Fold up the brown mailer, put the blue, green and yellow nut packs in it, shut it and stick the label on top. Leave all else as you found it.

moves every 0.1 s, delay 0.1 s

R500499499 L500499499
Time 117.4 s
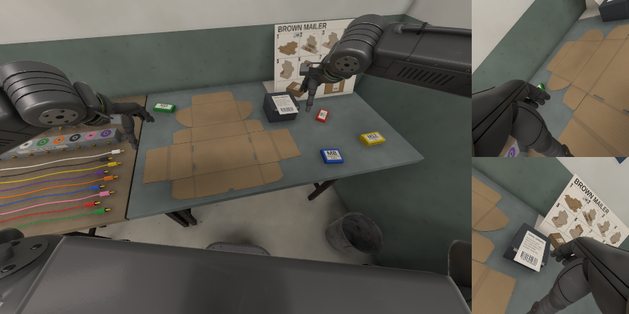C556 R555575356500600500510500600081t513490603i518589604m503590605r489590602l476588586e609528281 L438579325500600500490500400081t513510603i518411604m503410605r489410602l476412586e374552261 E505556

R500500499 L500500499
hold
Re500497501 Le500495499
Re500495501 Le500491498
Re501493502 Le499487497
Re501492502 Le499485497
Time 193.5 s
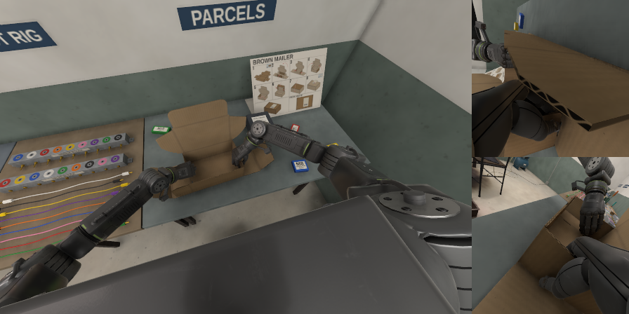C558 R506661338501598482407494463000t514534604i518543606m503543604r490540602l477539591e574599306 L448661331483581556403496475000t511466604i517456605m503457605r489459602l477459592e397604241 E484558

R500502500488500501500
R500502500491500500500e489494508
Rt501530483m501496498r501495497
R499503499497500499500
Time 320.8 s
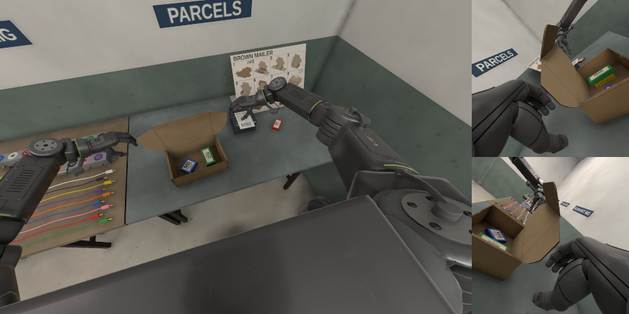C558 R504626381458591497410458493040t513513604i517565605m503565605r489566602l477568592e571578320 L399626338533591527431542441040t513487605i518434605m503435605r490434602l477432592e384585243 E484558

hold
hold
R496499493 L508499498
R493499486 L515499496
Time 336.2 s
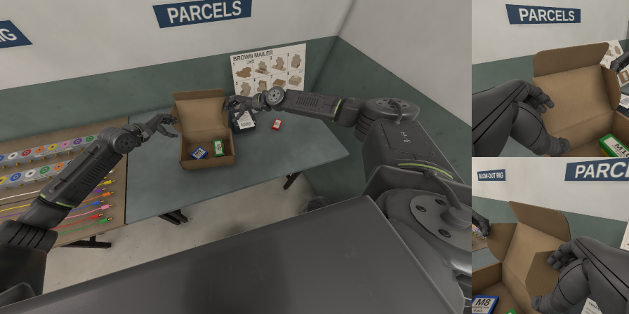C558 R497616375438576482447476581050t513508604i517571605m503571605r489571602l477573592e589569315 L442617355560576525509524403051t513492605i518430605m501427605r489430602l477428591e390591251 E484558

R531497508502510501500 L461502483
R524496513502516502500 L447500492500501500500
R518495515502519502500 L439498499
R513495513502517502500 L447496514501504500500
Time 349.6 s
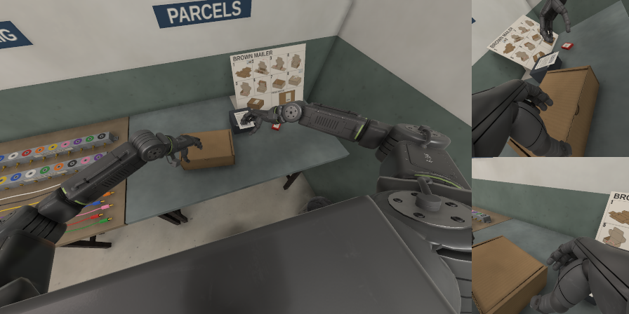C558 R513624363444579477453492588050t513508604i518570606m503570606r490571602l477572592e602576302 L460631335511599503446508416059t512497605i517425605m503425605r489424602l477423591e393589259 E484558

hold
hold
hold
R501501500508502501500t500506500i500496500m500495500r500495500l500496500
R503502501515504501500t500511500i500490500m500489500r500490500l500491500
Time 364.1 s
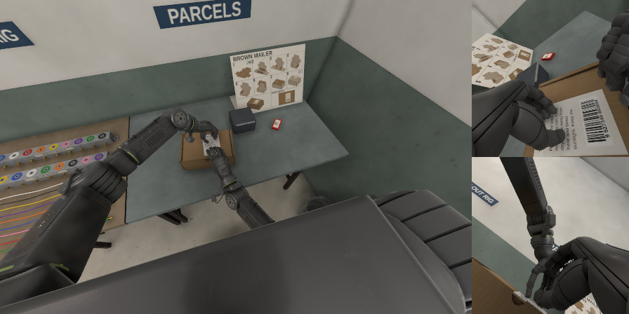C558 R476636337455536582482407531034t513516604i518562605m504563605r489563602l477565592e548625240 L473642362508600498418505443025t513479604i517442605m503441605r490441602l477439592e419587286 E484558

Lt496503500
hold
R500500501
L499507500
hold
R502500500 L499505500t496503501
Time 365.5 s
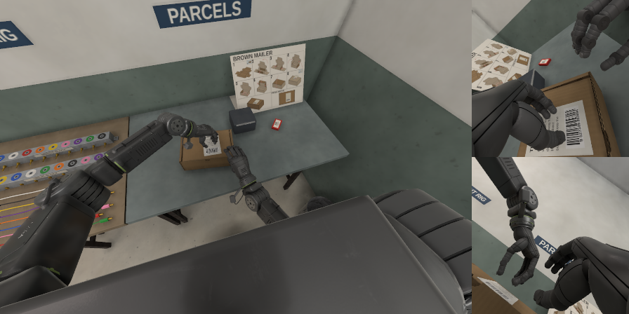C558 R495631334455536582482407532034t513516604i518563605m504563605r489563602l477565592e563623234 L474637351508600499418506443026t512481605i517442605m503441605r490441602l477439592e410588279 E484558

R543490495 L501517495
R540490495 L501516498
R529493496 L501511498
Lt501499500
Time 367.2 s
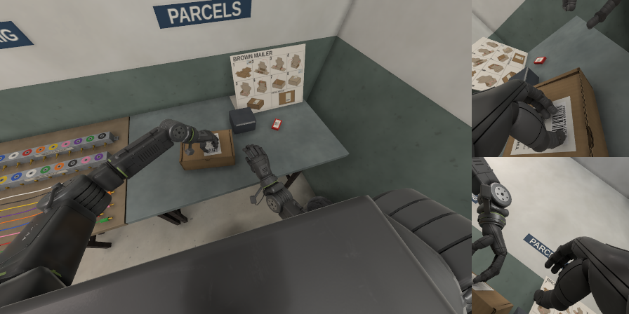C558 R511627332455536582482407531034t513516604i518563605m504563605r489563602l477565592e578618231 L474642349508600498418505443026t512480604i517442605m503441605r490441602l477439592e410590278 E484558

Rt500488500i500512500m500512500r500512500 L481463501t502519500i500484500m500484500r500484500l500485499e480482497
Rm500507500 L461466501t499512500m500489500
L446473501t498506500
L440476502t498501500
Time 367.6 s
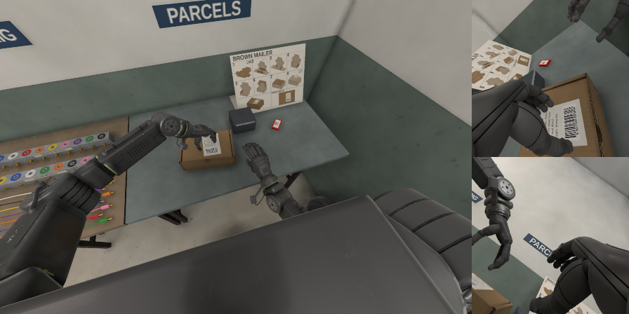C558 R511627332455536582483407531058t512504604i518575605m504575605r489575602l477576591e577617230 L469633349508600498418506443058t515496605i517426606m503426605r489426602l477423591e405586276 E484558

L439478502
L440478503
L440477503
L443478502
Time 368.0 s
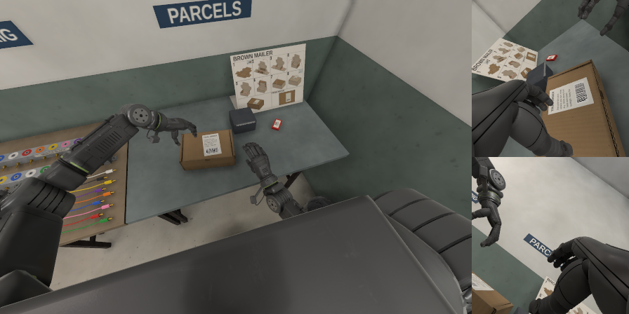C558 R511627332455536582482407531060t512503604i518576605m503575605r489576602l477576591e578617230 L449625350508600499418506443060t513497605i517425606m503425605r489424602l477423591e397581271 E484558

L460484501
hold
hold
R501500499 L500499500
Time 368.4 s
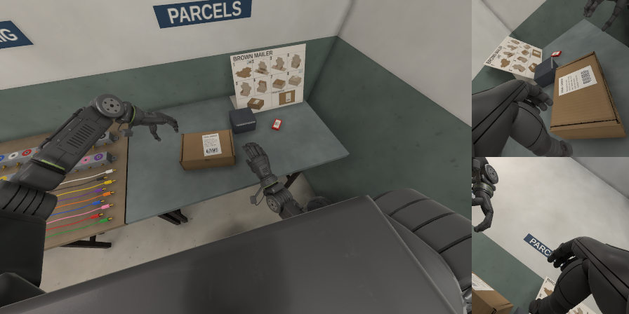C558 R512627332455536582482407531060t512503604i518576605m503575605r489576602l477576591e578617230 L434620351509600499418506443060t513497605i517425606m503425605r489424602l477423591e393578269 E484558

hold
hold
hold
hold
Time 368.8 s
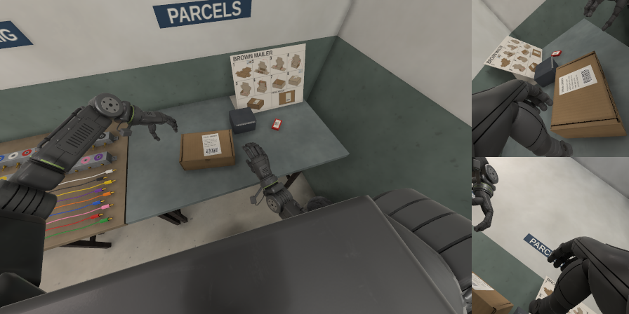C558 R511627332455536582482407531060t512503604i518576605m503575605r489576602l477576591e578617230 L434620351508600498418506443060t513497605i517425606m503425605r489424602l477423591e393578269 E484558

R500499498
hold
hold
hold
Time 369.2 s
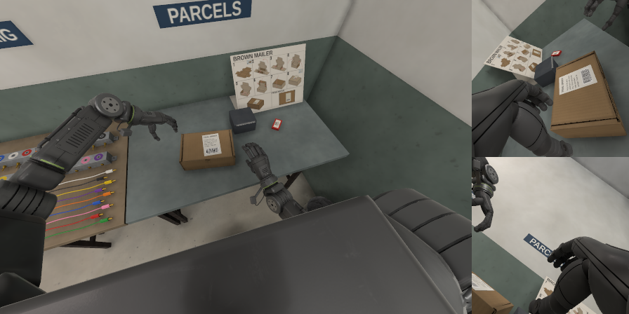C558 R511627332455536582482407531060t512503604i518576605m503575605r489576602l477576591e578617230 L434620352508600498418506443060t513497605i517425606m503425605r489424602l477423591e393578269 E484558

hold
hold
hold
hold
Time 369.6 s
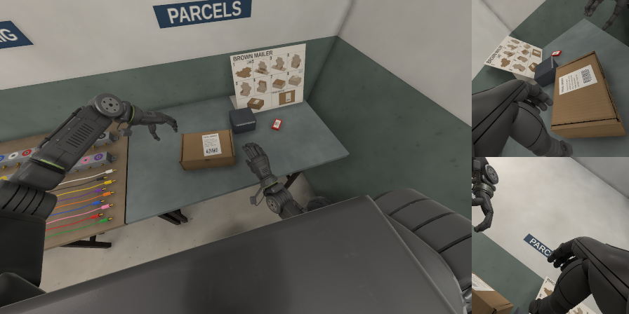C558 R511627331455536582482407531060t512503604i518576605m503575605r489576602l477576591e578617230 L434620352508600498418506443060t513497605i517425606m503425605r489424602l477423591e393578269 E484558

done
